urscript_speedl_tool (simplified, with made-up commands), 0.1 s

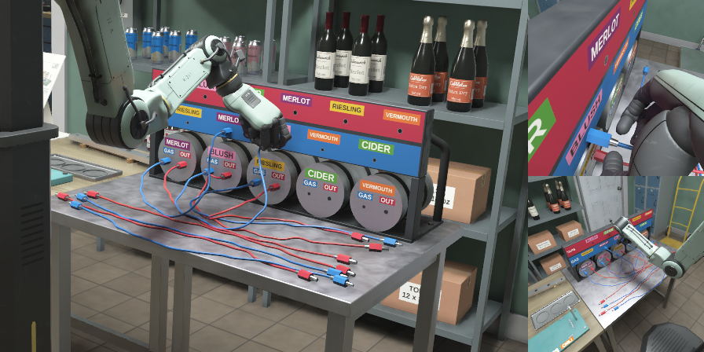R 30 394 1786, 15 88 45, 83 14 -54, 12, tips 22 35 129, 23 80 131, 8 52 89, -13 48 80. Base. Camera 558, 2 25 97, 100 -7 0

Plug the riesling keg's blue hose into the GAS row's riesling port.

speedl(in_tool([0.000, 0.000, 0.000, 0.00, 0.00, 0.00]), a=5)
rq_move(228)
set_thumb([0.000, 0.000, 0.000])
set_index([-0.004, -0.009, 0.005])
set_middle([0.000, 0.000, 0.000])
set_ring([0.000, 0.000, 0.000])
set_base([-0.006, 0.000, -0.01])
